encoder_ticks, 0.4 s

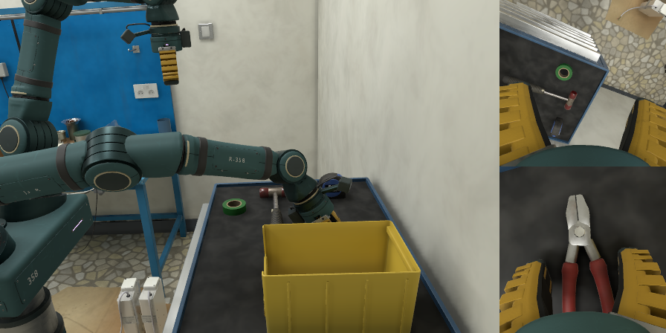R joints -7 78 14 38 -57 45 -140, 835 -42 22, 53 -5 -84, -9 -100 0, 61. L joints -17 9 1 94 -19 83 36, 469 156 352, 0 0 -100, -23 97 0, 77. Torso joints 174. Camera 703 -783 499, -6 92 -38, 100 4 -6
1973,2939,2210,2477,1398,2559,457,61,1850,2156,2065,3121,1828,2998,2457,77,174

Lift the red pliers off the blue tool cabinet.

1970,2971,2229,2408,1418,2601,409,60,1850,2157,2065,3121,1829,2998,2457,77,174
